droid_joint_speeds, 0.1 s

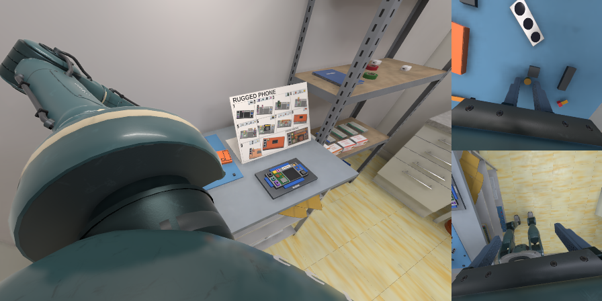R joints 121 41 -89 120 -59 97 -100, 328 -130 370, 0 0 -100, 0 -100 0, 110. L joints 55 114 -110 95 105 -38 -127, 113 629 22, 0 0 -100, -99 14 0, 26. Torso joints 480. Base. Head 58 43. Camera 73 70 563, 39 62 -68, 85 -53 0

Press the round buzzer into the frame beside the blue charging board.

[0.00, 0.00, 0.00, 0.00, 0.00, 0.00, 0.00, 0.00, 0.00, 0.00, 0.00, 0.00, 0.00, 0.00, 0.00, 1.00, 0.000, 0.000, 0.000, 0.00, 0.00, 0.00]
